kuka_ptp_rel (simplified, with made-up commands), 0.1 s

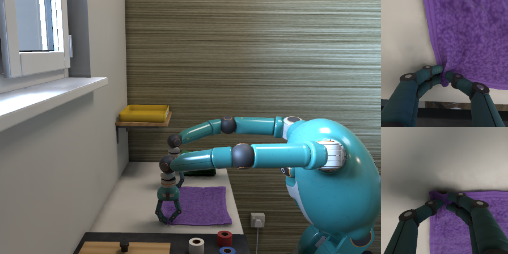R joints 111 40 -94 46 -74 77 28, 668 -180 17, 0 0 -100, -100 -1 0, 2, tips 0 -10 142, 12 10 144, -12 9 144. L joints 113 38 -102 42 -66 75 -156, 676 186 16, 0 -1 -100, -100 0 0, 2, tips 0 9 142, 12 -11 144, -12 -11 144. Torso joints 403. Base. Camera 595 1582 702, 0 -98 -21, -100 0 1

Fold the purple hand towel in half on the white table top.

R: PTP_REL {A1 0.01, A2 0.11, A3 -0.01, A4 0.24, A5 -0.02, A6 -0.05, A7 0.12}
R: GRIP(0.0)
R: SET_thumb({thumb_x 0.0, thumb_y 1.5, thumb_z -0.7})
R: SET_index({index_x 0.0, index_y -1.4, index_z -0.1})
R: SET_middle({middle_x 0.0, middle_y -1.2, middle_z -0.2})
L: PTP_REL {A1 0.02, A2 0.08, A3 -0.01, A4 0.18, A5 -0.02, A6 -0.04, A7 0.09}
L: GRIP(0.2)
L: SET_middle({middle_x 0.0, middle_y 1.1, middle_z 0.2})
